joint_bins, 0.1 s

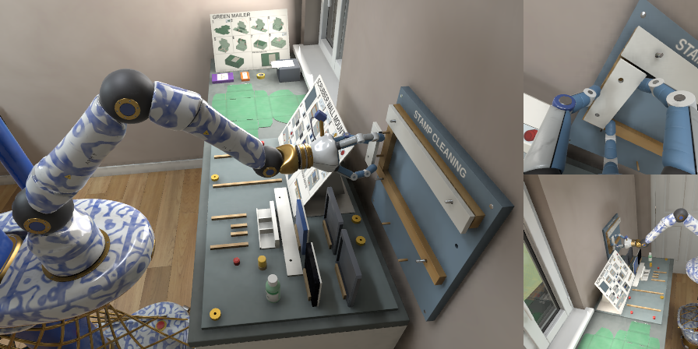R joints -7 41 1 95 4 -47 86, 803 89 310, 100 8 0, 8 -100 0, 68, tips 0 -25 151, 44 25 147, -44 25 146. Torso joints 591. Base. Camera 514 -517 801, 3 74 -67, 100 -8 -4

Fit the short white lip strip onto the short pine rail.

128 129 128 126 128 129 128 96 128 128 128 128 128 128 128 128 128 128 128 128 128
